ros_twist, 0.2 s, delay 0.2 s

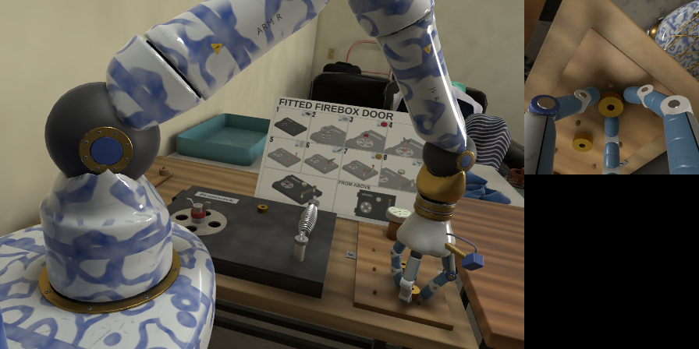R 332 -400 16, 0 0 -100, -13 99 0, 34, tips 0 -24 146, 21 12 147, -22 13 146. Camera -272 -256 414, 91 22 -35, 27 -96 9

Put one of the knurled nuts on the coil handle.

twist: {linear: {x: 0.000, y: 0.000, z: 0.000}, angular: {x: 0.00, y: 0.00, z: 0.00}}
gripper: {position: 0.010}
thumb: {thumb_x: 0.000, thumb_y: 0.019, thumb_z: 0.001}
index: {index_x: -0.014, index_y: -0.013, index_z: 0.000}
middle: {middle_x: 0.015, middle_y: -0.009, middle_z: 0.005}
